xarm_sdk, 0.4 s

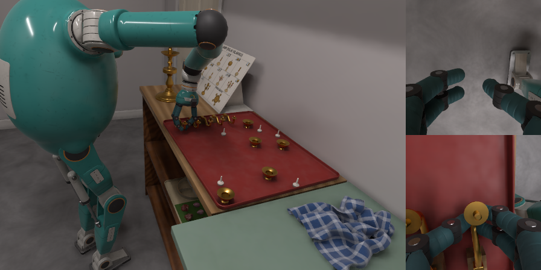R 273 -329 851, -18 -6 -98, -91 38 15, 3, tips 0 -10 145, 12 9 146, -12 10 146. L 130 330 427, 1 0 -100, 0 -100 0, 20, tips 0 19 146, 12 -18 147, -12 -18 147. Base. Camera -337 -1010 1314, 64 60 -48, 71 -70 8
right.set_servo_cartesian([273.2, -328.6, 850.6, 171.5, -7.0, -111.7])
right.set_gripper_position(18)
right.move_thumb(0.0, -10.0, 144.9)
right.move_index(11.5, 9.5, 146.1)
right.move_middle(-11.5, 10.0, 146.1)
left.set_servo_cartesian([130.3, 329.7, 427.0, -179.8, -0.7, 0.1])
left.set_gripper_position(134)
left.move_thumb(0.0, 19.3, 145.5)
left.move_index(11.5, -17.7, 146.8)
left.move_middle(-11.5, -17.7, 146.8)
base.move(0.0, 0.0, 0.0)

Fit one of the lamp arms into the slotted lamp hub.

right.set_servo_cartesian([273.0, -328.6, 857.9, 171.4, -6.7, -111.8])
right.set_gripper_position(0)
right.move_thumb(0.0, 5.6, 137.3)
right.move_index(11.5, -1.4, 141.3)
right.move_middle(-11.5, -1.9, 141.2)
left.set_servo_cartesian([130.3, 329.7, 427.0, -179.8, -0.6, 0.1])
left.set_gripper_position(137)
left.move_thumb(0.0, 19.3, 145.2)
left.move_index(11.5, -17.9, 146.8)
left.move_middle(-11.5, -17.9, 146.8)
base.move(-0.1, 0.1, 0.0)
